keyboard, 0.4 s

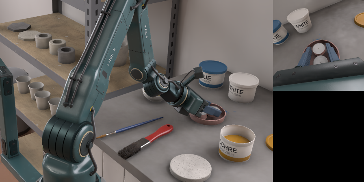R 249 654 1148, 78 50 37, 43 0 -90, 45. Camera 679, 2 47 88, 100 -5 0

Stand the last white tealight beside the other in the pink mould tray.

> a7 r36 s4 k4 j8 z10
